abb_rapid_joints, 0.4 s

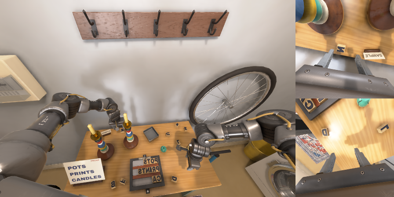R joints 79 24 -122 111 -59 -21 82, 395 -188 122, 0 0 -100, 100 4 0, 60. L joints 74 34 -113 71 -52 -7 147, 566 349 85, 9 3 -100, -31 95 0, 68. Torso joints 938. Base. Camera 134 17 828, 75 15 -65, 19 -98 0
T_ROB_R: MoveAbsJ [79.5,23.7,-122.0,111.0,-58.8,-21.4,82.0], vmax, fine, tool0;
T_ROB_R: g_MoveTo 59.7;
T_ROB_L: MoveAbsJ [73.7,34.2,-113.2,71.2,-52.0,-7.5,146.6], vmax, fine, tool0;
T_ROB_L: g_MoveTo 67.7;
Set_torso [938.1];
Set_base [0.0,0.0,0.0];

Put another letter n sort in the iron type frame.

T_ROB_R: MoveAbsJ [79.5,23.7,-122.0,111.1,-58.9,-21.3,82.1], vmax, fine, tool0;
T_ROB_L: MoveAbsJ [70.7,29.7,-115.0,62.0,-48.1,-4.6,145.3], vmax, fine, tool0;
